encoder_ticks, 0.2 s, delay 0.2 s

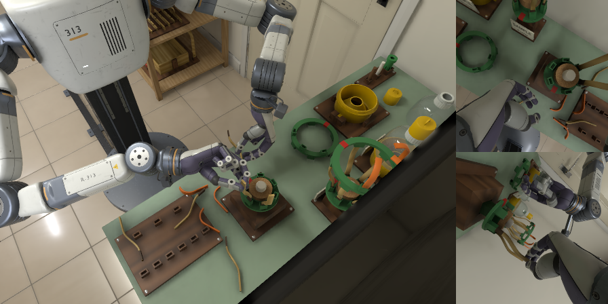R joints 55 27 -71 107 -10 -26 -21, 613 72 205, 98 19 0, -19 98 2, 0, tips 15 41 123, 24 52 126, 6 53 125, -10 43 56, -22 41 51. L joints 54 54 -54 113 75 -84 116, 505 169 101, -10 -75 -65, -45 -55 70, 17, tips 15 -31 124, 24 -63 125, 7 -63 125, -10 -40 66, -22 -39 59. Torso joints 636. Base. Camera 836 -132 812, -43 32 -85, 60 80 0
2670,2357,1245,3269,1936,1751,1807,0,15,41,123,24,52,126,6,53,125,-10,43,56,-22,41,51,2664,2662,1439,3329,2901,1090,3373,17,15,-31,124,24,-63,125,7,-63,125,-10,-40,66,-22,-39,59,636,0,0,2048

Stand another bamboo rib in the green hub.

2650,2354,1250,3261,1918,1762,1807,0,25,91,84,15,20,106,4,27,106,-10,43,56,-21,41,52,2665,2662,1439,3329,2901,1090,3373,17,15,-31,124,24,-63,125,7,-63,125,-10,-40,66,-21,-39,60,636,0,0,2048
